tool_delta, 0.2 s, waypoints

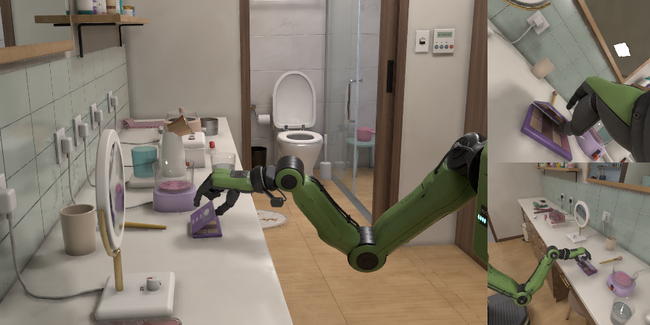R -99 425 1261, -59 76 28, -80 -59 -7, 19, tips 15 22 125, 15 68 126, 6 44 75, -10 40 66. Camera 482, 0 24 97, 100 2 0

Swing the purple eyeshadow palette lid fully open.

R500501499500500500494t500505500i500496500m500500500r500500500
